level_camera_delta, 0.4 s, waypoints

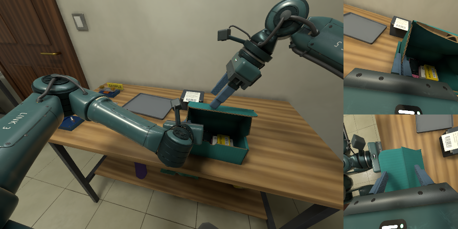R 127 186 350, -46 88 13, 27 -1 96, 72. L 55 304 373, 23 40 89, 97 -3 -24, 2. Base. Camera 410, 0 58 81, 100 0 0

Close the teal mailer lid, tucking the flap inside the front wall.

R502543509500500499496 L500499500500500500501 B500500500
